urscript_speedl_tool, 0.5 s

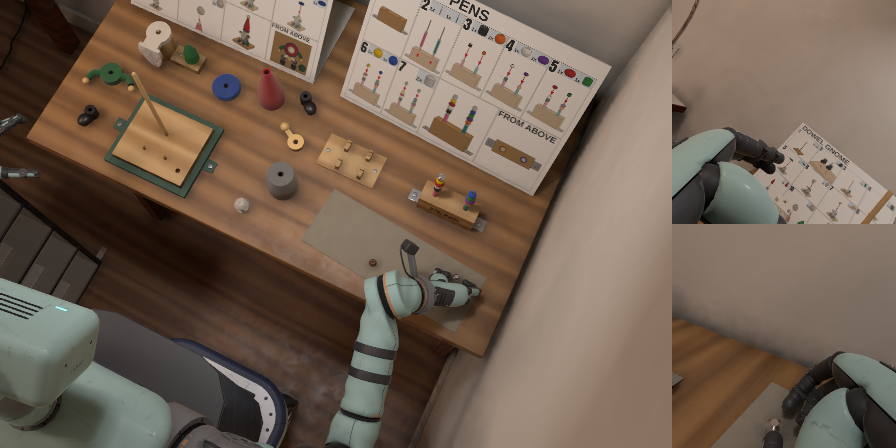R 211 1355 311, 24 82 52, 92 0 -40, 12, tips 15 22 91, 14 57 92, 5 37 62. L -519 1159 489, 94 1 34, 34 9 -94, 81, tips 13 10 103, 18 -89 104, 3 -89 105. Base. Camera 1368, -1 96 29, 100 1 0

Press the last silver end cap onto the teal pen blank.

speedl(in_tool([-0.003, 0.001, 0.017, 0.00, 0.00, 0.00]), a=5) # right
rq_move(225) # right
set_thumb([0.000, 0.004, -0.001]) # right
set_index([-0.001, -0.006, 0.000]) # right
set_middle([0.000, 0.000, 0.000]) # right
speedl(in_tool([0.000, 0.000, 0.000, 0.00, 0.00, 0.00]), a=5) # left
rq_move(0) # left
set_thumb([0.000, 0.000, 0.000]) # left
set_index([0.000, 0.000, 0.000]) # left
set_middle([0.000, 0.000, 0.000]) # left
set_base([0.000, 0.000, 0.000])
